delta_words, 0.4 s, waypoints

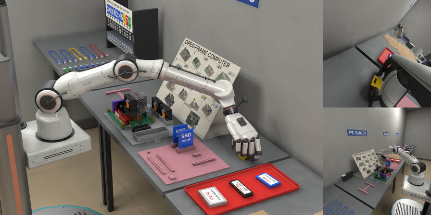R 349 1085 1833, 1 100 -1, 54 -2 -84, 27, tips 23 33 155, 23 100 156, 9 62 105, -14 57 94, -30 56 85. Base. Camera 1888, 0 42 91, 100 0 0

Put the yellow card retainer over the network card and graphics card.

R down 3 away 1 tipaway 0 close 6t500506500i501496500m500500500r500500500l500500500 B500500500
